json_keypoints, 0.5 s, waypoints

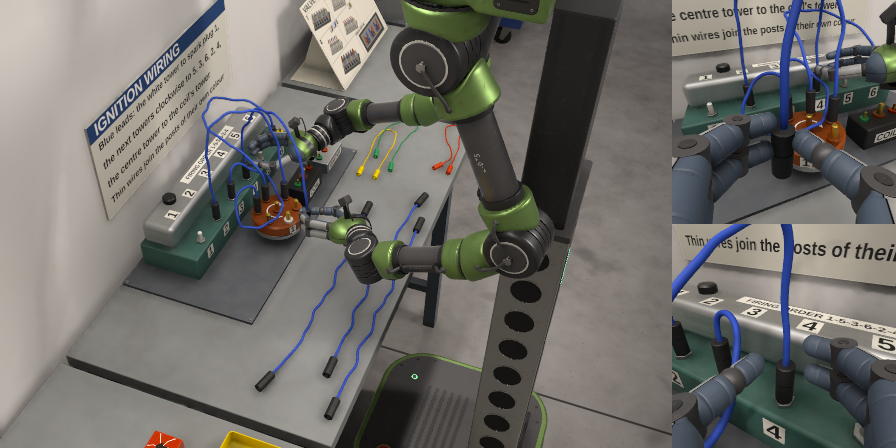R 593 -101 140, 87 45 -19, 47 -87 11, 28, tips 0 -23 146, 12 22 146, -12 22 146. L 375 72 167, 93 -31 -19, -34 -93 -15, 10, tips 0 14 144, 12 -13 146, -12 -14 145. Base. Camera -192 1327 1420, 27 -68 -68, -93 -37 0
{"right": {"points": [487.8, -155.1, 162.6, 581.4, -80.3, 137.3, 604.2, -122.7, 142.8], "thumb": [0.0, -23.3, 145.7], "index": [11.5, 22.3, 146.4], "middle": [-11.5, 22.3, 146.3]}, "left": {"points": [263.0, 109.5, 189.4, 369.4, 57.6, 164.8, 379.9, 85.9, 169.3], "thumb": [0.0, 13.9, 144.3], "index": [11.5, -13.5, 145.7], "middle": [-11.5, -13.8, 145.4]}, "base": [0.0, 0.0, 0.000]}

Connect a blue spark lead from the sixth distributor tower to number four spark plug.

{"right": {"points": [349.7, -234.8, 158.8, 446.3, -159.6, 159.4, 467.9, -203.1, 163.5], "thumb": [0.0, -24.2, 145.8], "index": [11.5, 23.4, 146.8], "middle": [-11.5, 22.4, 146.3]}, "left": {"points": [276.6, -41.0, 180.2, 394.6, -45.8, 156.6, 394.0, -25.9, 158.2], "thumb": [0.0, -3.2, 137.3], "index": [11.5, 4.7, 137.5], "middle": [-11.5, 0.6, 139.2]}, "base": [-0.1, -0.1, 0.000]}
